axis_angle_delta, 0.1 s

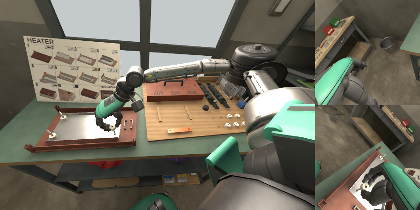R 429 -80 72, 0 -1 -100, 24 97 -1, 14, tips 15 32 124, 24 61 125, 6 60 125, -10 42 56, -22 42 51. L 377 424 166, -1 0 -100, -85 -52 1, 96, tips 15 12 123, 21 -106 124, 4 -106 125, -13 -107 122, -28 -104 102. Base. Head -35 37. Camera 139 -50 449, 55 -46 -70, -57 -82 9

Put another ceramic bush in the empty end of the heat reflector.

right position: 0.0 0.0 -1.5; rotation: 0.59 -0.38 0.72 0.7; gripper: 0.0; thumb: 0.1 1.1 -0.3; index: -0.1 -0.6 -0.2; middle: 0.0 -0.4 -0.2; ring: -0.1 0.0 0.1; little: 0.1 0.0 0.1
left position: 0.0 0.0 0.0
base: 0.0 0.0 0.0
